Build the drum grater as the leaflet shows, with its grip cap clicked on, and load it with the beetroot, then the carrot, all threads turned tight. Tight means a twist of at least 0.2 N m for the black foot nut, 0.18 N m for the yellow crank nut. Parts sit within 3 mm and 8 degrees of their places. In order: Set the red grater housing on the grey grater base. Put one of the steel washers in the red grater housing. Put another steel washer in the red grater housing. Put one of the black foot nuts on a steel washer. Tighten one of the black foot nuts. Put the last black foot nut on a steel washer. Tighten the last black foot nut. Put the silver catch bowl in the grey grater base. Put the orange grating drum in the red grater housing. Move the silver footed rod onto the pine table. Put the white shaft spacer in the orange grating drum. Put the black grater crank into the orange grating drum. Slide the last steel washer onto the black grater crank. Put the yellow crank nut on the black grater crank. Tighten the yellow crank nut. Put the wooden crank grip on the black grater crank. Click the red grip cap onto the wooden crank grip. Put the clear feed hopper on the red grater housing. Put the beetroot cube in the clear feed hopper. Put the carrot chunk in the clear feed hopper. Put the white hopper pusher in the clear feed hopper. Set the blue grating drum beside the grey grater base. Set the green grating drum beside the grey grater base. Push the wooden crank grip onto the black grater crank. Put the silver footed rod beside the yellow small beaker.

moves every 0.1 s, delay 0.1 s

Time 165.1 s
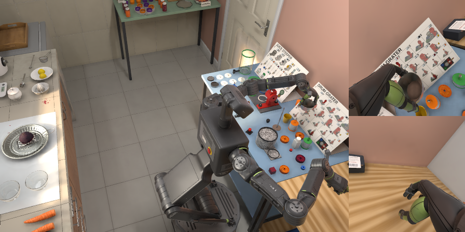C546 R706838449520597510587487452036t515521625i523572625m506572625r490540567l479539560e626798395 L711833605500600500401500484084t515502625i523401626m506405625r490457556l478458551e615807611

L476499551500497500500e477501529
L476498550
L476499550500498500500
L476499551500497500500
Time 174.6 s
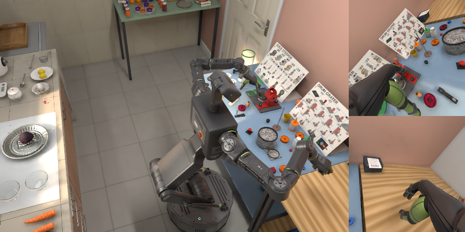C546 R694838484520597510587487452036t515521625i523572625m506572625r490540567l479539560e613798433 L626843651500600500402500518096t515512623i523394624m506394625r490460566l479461560e532814683

B500567499
B500567499
B500565499
B500562499
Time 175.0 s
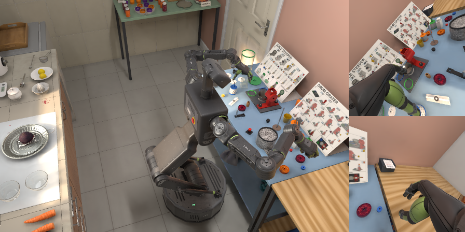C546 R684838511520597510587487452036t515521625i523572625m506572625r490540567l479539560e603798460 L617843679500600500402500518096t515512623i523394624m506394625r490460566l479461560e523814710

B499559499
B499555500
B500549500
B500542500
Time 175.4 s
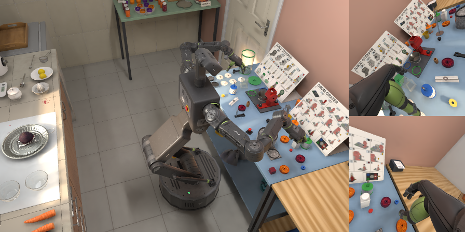C546 R676838534520597510587487452036t515521625i523572625m506572625r490540567l479539560e595798483 L609843703500600500402500518096t515512623i523394624m506394625r490460566l479461560e516814733

B500534499
L501499497501500500500 B500526499
B500517500
B500508500
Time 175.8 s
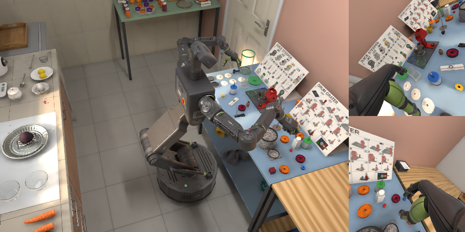C546 R671838547520597509587487452036t515521625i523572625m506572625r490540567l479539560e591798494 L605844716500600500402500518096t515512623i523394624m506394625r490460566l479461560e512814744

L499498498
hold
hold
hold
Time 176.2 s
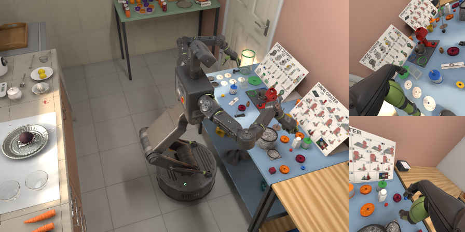C546 R671838547520597510587487452036t515521625i523572625m506572625r490540567l479539560e591798494 L605843716500600500402500518096t515512623i523394624m506394625r490460566l479461560e512814745

hold
R511508513503494500500t500492500i500508500m500508500
R523518525507488501500t500480500i500520500m500520500
R528523530508486502500t500481500i500519500m500519500
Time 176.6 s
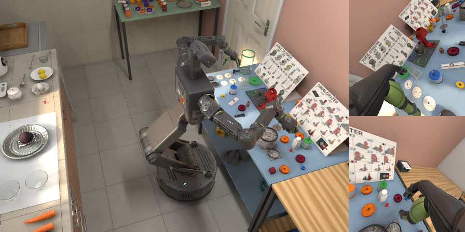C546 R674840551519597514589488457045t515517625i523577626m507577625r490540567l479539560e594797497 L605843716500600500402500518096t515512623i523394624m506394625r490460566l479461560e512814745

R528522530508485501500
R528521530509485501500
R528521530509485501500
R528521530509485500500
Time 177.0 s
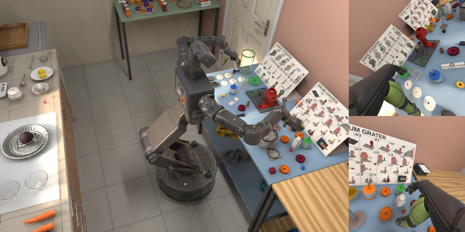C546 R686850565511595529597496476077t515501625i523592626m507593625r490540567l479539560e603796504 L605844716500600500402500518096t515512623i523394624m506394625r490460566l479461560e512814745

R528521530509486500500e525501525
R529521530509486500500e526505528
R529521530508486500500
R529522529508486500500
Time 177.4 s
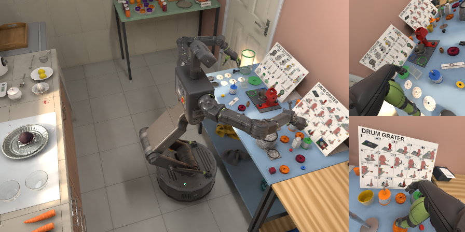C546 R698860579502591542600499497077t515501625i523593626m507593625r490540567l479539560e614799516 L605844716500600500402500518096t515512623i523394624m506394625r490460566l479461560e512814745

R528519528508486500500
R517512517505491500500
R505504506
hold
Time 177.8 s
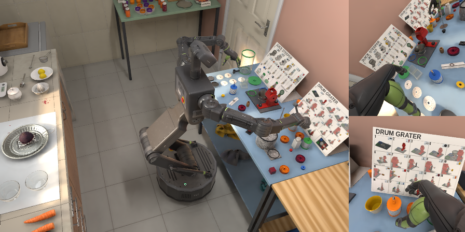C546 R707867589493587549599500513077t515501625i523593626m507593625r490540567l479539560e621809525 L605844716500600500402500518096t515512623i523394624m506394625r490460566l479461560e512814745

hold
hold
hold
R500500500
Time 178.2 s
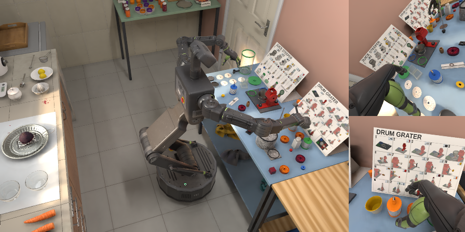C546 R707866589494587549599499513077t515501625i523593626m507593625r490540567l479539560e621809525 L605843716500600500402500518096t515512623i523394624m506394625r490460566l479461560e512814745

R500500501
hold
hold
hold
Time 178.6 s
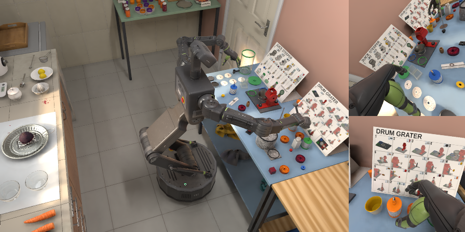C546 R707867589494587549599500513077t515501625i523593626m507593625r490540567l479539560e621809525 L605844716500600500402500518096t515512623i523394624m506394625r490460566l479461560e512814745

R499506508t500504500i500496500m500495500
R499514516
R498522519t500504500i500496500m500495500
R498524517t500504500i500496500m500495500
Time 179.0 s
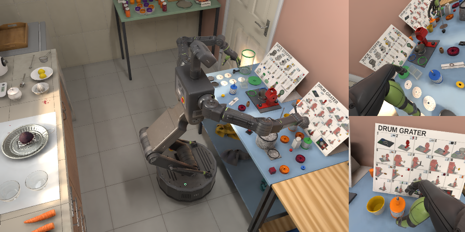C546 R707873595494587549599500513069t515504625i523589626m506588625r490540567l479539560e623811529 L605844716500600500402500518096t515512623i523394624m506394625r490460566l479461560e512814745

R498520513t500504500i500496500m500495500
R498514509t500504500i500496500m500495500
R499506504t500504500i500496500m500495500
R499501501t500504500i500496500m500495500
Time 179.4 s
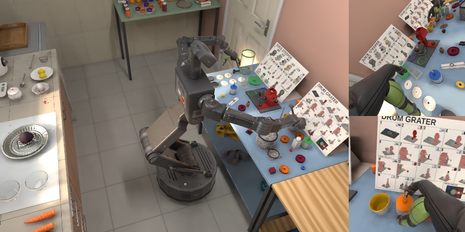C546 R706880599494587549599500513059t515509625i523584626m506582625r490540567l479539560e624814533 L605844716500600500402500518096t515512623i523394624m506394625r490460566l479461560e512814745

Rt500504500i500495500m500495500
Rt500504500i500495500m500495500
Rt500504500i500495500m500495500
Rt500499500i500495500m500500499
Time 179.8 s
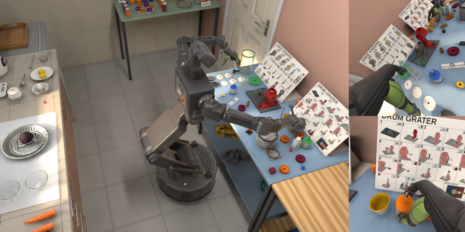C546 R706879599494587549599499513050t515512625i523578626m506577626r490540567l479539560e624814533 L605844716500600500402500518096t515512623i523394624m506394625r490460566l479461560e512814745

Ri500495500
Rt500505499i500498499m500497499r500500499
Rt501518498i500494499m500491499r500500497l500500498
Rt502529495i499489498m499487497l500500497
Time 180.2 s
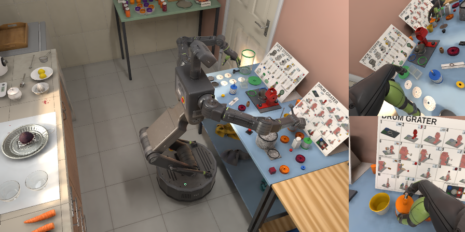C546 R706879599494587549599500513048t515512624i524576625m506576625r490540565l479539559e624814533 L605844716500600500402500518096t515512623i523394624m506394625r490460566l479461560e512814745

Rt502530494i499487497m499486496r500500497
Rt502530493i498485497m500484495r500500497l501500497
Rr500500497
Rm500484496r500500497l501501498
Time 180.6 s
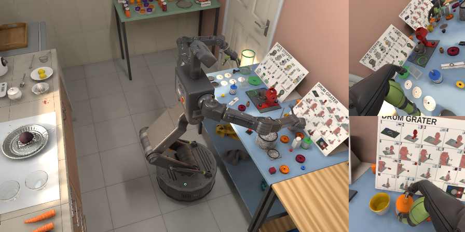C546 R706879599494587549599499513046t515514624i524575625m506576625r490540561l479539555e624814533 L605844716500600500402500518096t515512623i523394624m506394625r490460566l479461560e512814745

Rr500500497l500500498
hold
R499499499r500501497l500500498
hold
hold
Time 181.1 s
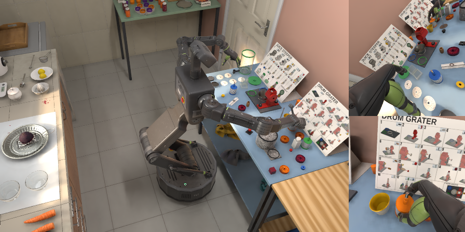C546 R706879599494587549599499513046t515514624i524575625m506576625r490540558l479540552e624814533 L605844716500600500402500518096t515512623i523394624m506394625r490460566l479461560e512814745

R498483499501500500500r499501499l500501499 L502498494494497503500t500489501i500515501m500513500
R498466499502500501500 L506497489487494507500
R498453498505500501500 L507496486485492508500t500487500i500513500m500512500
R496450497508499502500r500502499l500501499 L507497486485492508500t500497500i500499500m500501500
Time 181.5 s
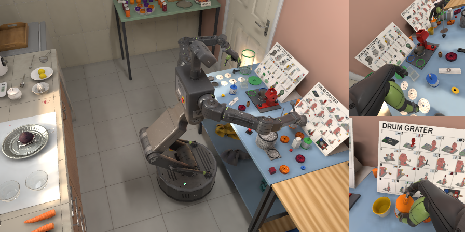C546 R706868599493585552599500513046t515514624i524575625m506576625r490541557l478541551e623809529 L607843712493599485401494511077t515500624i523409625m506406625r490460566l479461560e517816745

R494447496509498502500e493487486 L507497487485492508500t500491500i500503500m500505500r500500499l500500499
R494446497510498502500e493485488 L507497487484492508500t500496500i500502500m500501500r500500501l500501500
R494445497510498502500 L506498487484492508500t500491500i500506500m500504500r500500499l500500499
R494446497510498502500 L506498487485492508500t500501500i500501500r500500501l500500501
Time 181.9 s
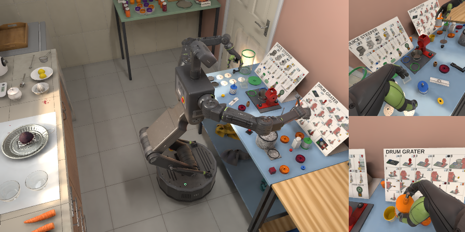C546 R704845598489576563599501515046t515514624i524575625m506576625r490543556l478541551e620803523 L610842706484591461401484502068t515493624i523412625m506409625r490460566l479461559e523818744

R494447497510498502500 L506498487485492508500
R494447496510498502500 L506498487485492508500
R493446497510498502500 L506498487485493508500
R491447498511498502500 L506498487485493508500
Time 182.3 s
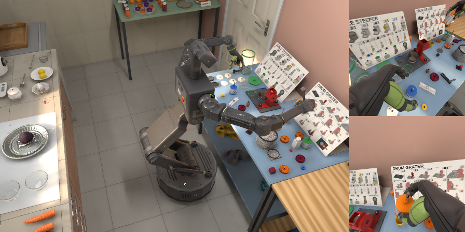C546 R701822597485566574598502519046t515514624i524575625m506576625r490543556l478541551e617800520 L613841699480577440404471496068t515495624i523412625m506411625r490460566l478461560e528820743

R485450502512498503500 L506499487485492508500
R476455507512498503500e491492489 L506499487485492508500
R466464513513498502500e487494483 L505499487485492508500
R459475517513498502500 L505498486485492508500
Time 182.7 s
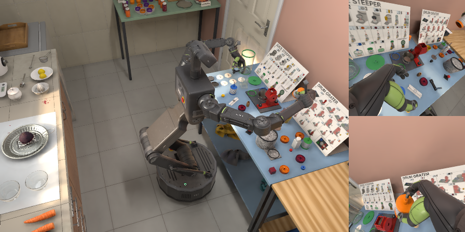C546 R691803600480551584598502522046t515514624i524575625m506576625r490543556l478541551e613796515 L616840693479559422409458493068t515495624i523412625m506411625r490460566l478461560e530823742

R455487521512498503500 L505499486485492508500
R453494523511498503500 L505499486485492508500
R452499524510498502500 L505499486485492508500
R452501524510498502500 L505499486485492508500
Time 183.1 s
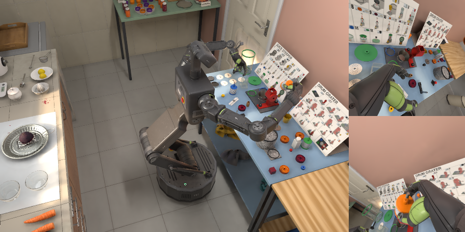C546 R671799610477536590597502524046t515514624i524575625m506576625r490543556l478541551e606798507 L618839686484537409416446493068t515495624i523412625m506411625r490460566l478461560e531826742

R453505526510497502500 L505499486485492507500
R455510528511497502500e494500494 L505500486484492507500
R459518529511498503500e500498501 L505500486484492508500
R464524531511498503500 L505499485485492508500
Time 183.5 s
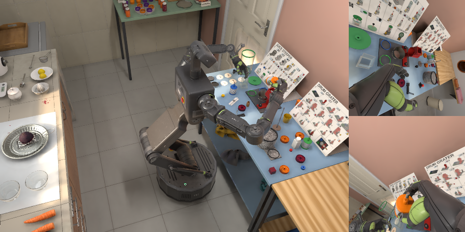C546 R653803621473521594596501527046t515514624i524575625m506576625r490543556l478541551e604799504 L621838680492513401424436497068t515495624i523412625m506411625r490460566l478461560e531830741

R469532532511497502500 L505499485485492508500
R474535530510498502500 L504499485485492508500
R478538530510499502500 L504499485485492508500
R481536528509499502500t501529493m500483494 L504499485485492508500e499506498
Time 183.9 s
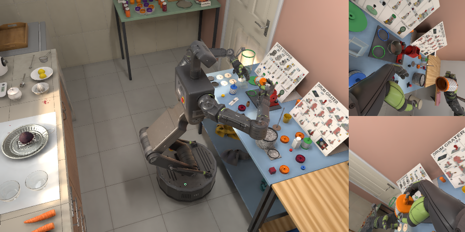C546 R641818635469505595595500531046t515514624i524575625m506576625r490543556l478541551e612797513 L624837673504490401432427504068t515495624i523412625m506411625r490460566l478461560e531834740

R488523517506499501500 L504500484485492508500e499506498
R495507505 L504499484485492508500
L503499483485493508500
R499498498 L504498483485493508500
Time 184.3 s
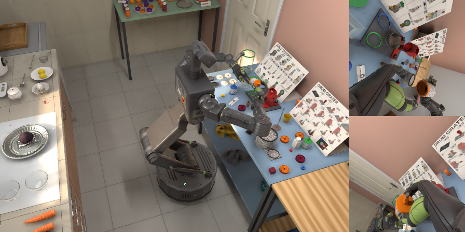C546 R638824639468500595595500532046t515514624i524575625m506575625r490543556l478541551e616800518 L627837667517469406440421514069t515495624i523412625m506411625r490460566l478461560e530837738

L505499483485492508500
L504499484486492508500
L502499490491495505500
hold
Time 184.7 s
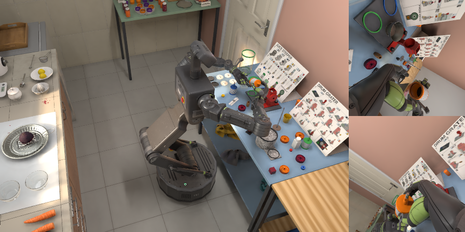C546 R638824639468500595595500532046t515514624i524575625m506575625r490543556l478541551e616800517 L630836661531455416446419524069t515495624i523412625m506411625r490460566l478461560e531841737

hold
hold
L501495491501501499500
L504491481
L505489477501501500500
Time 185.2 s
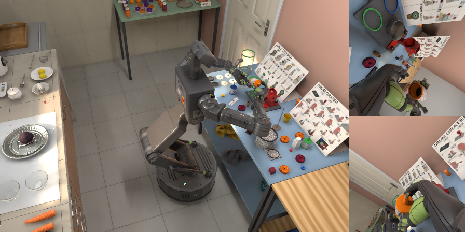C546 R638824639468500595595500532046t515514624i524575625m506575625r490543556l478541551e616800517 L630835659530455416446419524069t515495624i523412625m506411625r490460566l478461560e533840736

L505489479501501500500
L504491485
L502494490
L500497495
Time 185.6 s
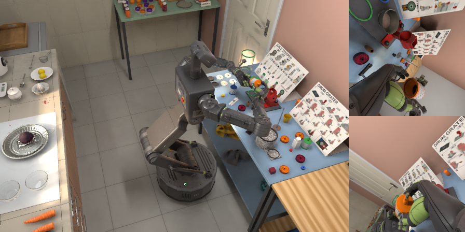C546 R638824639469500595595500531046t515514624i524575625m506575625r490543556l478541551e616800517 L633831651529456415446419524069t515495624i523412625m506411625r490460566l478461560e539838736

hold
L499499500
hold
Lt500495500i500505500m500505500
hold
Lt500495500i500505500m501505500
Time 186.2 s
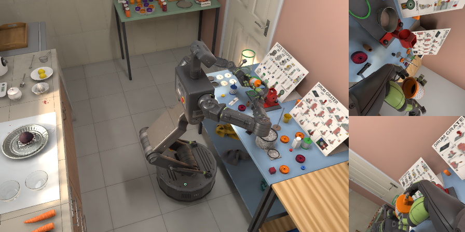C546 R638824639468500595595500532046t515514624i524575625m506575625r490543556l478541551e616800517 L633831650529456415446419524064t515493624i523414625m506413625r490460566l478461560e540838736

Lt500496500i500505500m501505500
Lt500496500i500505500m500505500
Rt503530494 Lt500496500i500505500m500505500
Lt500501500i500499500m500501500
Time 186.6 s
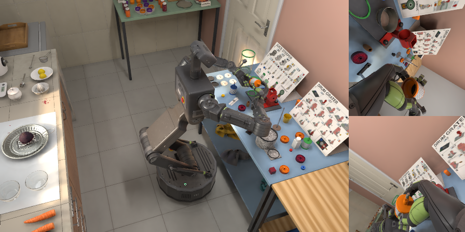C546 R638824639468500595595500532046t515514624i524575625m506575625r490543556l478541551e616800517 L633831650529456415446419524054t515488624i523419625m506419625r490460566l478461560e540838736

Lt500487499i500506500m500505499r500500498l501500499
Lt501473495i499512498m500511497r500500497l501500497
Lt502463491i499518497m499517495
Lt502466491r500500497l501500497
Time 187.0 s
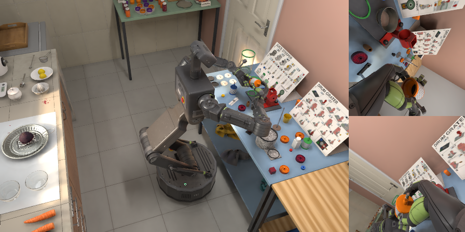C546 R638824639468500595595500532046t515513624i524575625m506575625r490543556l478541551e616800517 L633831650529456415446419524051t515486624i524420625m506420625r490460564l479461558e540838736

Lt503464490i498520496m500519495r500500497l501500497
Lr500500497
Lr500500497l500500498
Lr500500497l500500498
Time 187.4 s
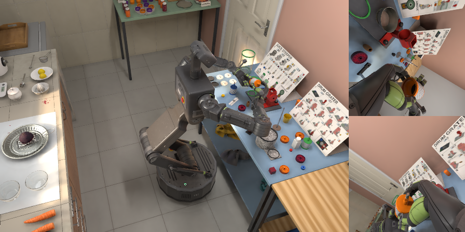C546 R638824639468500595595500532046t515513624i524575625m506575625r490543556l478541551e616800517 L633831650529456415446419524050t516485624i524421625m506421625r490460561l479461555e540838736

Rt502524496i499490498m500488496
Rt501508499i500496499m500496499 Lr500499498l500499498
Rt500499500i500501500m500501500
Rt500497500i500503500m500503500
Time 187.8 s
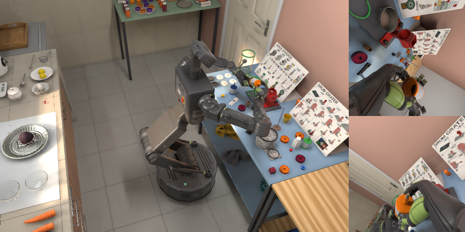C546 R638824639468500595595500532049t515512624i524575625m506576625r490543556l478541551e616800517 L633831650529456415446419524050t516486624i524421625m506421625r490459558l479460552e540838736

Rt500496500i500505500m500505500 Lr500499499l500499499
Rt501487500i500517500m500516500r500500503l500500503
Rt500489500i500514500m500514500r500499504l500499503
Rt500494500m500509500r500498507l501498506 Lr499499499l500499499
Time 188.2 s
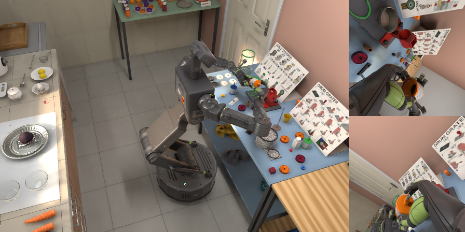C546 R638824639468500595595500532074t515501625i524590625m506590625r490542558l478541553e616800517 L633831650529456415446419524050t516485624i524421625m506421625r490459557l478459551e540838736

Rt500501500l500499503
Rt500502500r500500503
Rr500500502l500500502
Rr500500502
hold
Rr500499501l501500502
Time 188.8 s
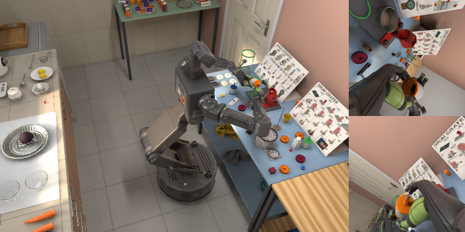C546 R638824639468500595595500532075t515502624i524592625m507592625r490541565l478540558e616800517 L633831650529456415446419524050t516485624i524421625m506421625r490458556l478458551e540838736

R499499498r500499501 L499499500
R503499489 L497501505
R506499478 L495504510
R507499472 L495505512
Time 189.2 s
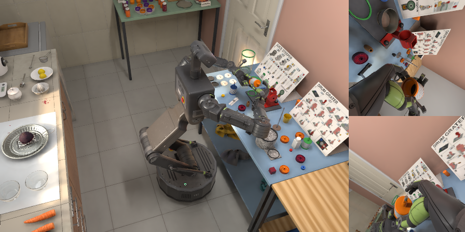C546 R640824635469500595595500531075t515502624i524592625m507592625r490540566l479540559e613802513 L632832653529456415446419524050t516485624i524421625m506421625r490458556l478458551e538839736

R507499473 L495504510
R504500484 L497502506
R501499495 L499501503
hold
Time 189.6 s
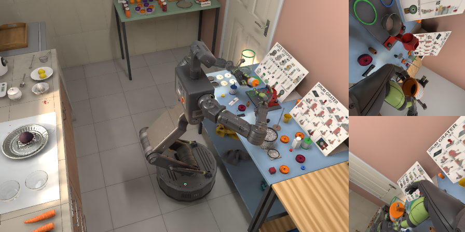C546 R642824627469500595595500531075t515502624i524592625m507592625r490540566l479540559e608804507 L631833656529456415446419524050t516485624i524421625m506421625r490458556l478458551e535840736

hold
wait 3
R498498500 L499499499
hold
hold
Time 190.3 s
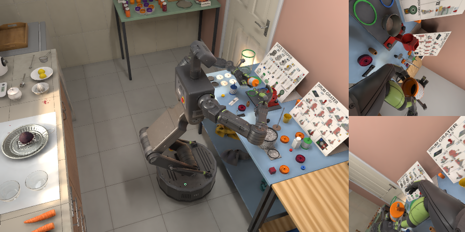C546 R642824627469500595595500531075t515502624i524592625m507592625r490540566l479540559e608804507 L631833655529456415446419524050t516485624i524421625m506421625r490458556l478458551e535840736

hold
R501483491 L499498500
R504467481
R505460476
R505460476
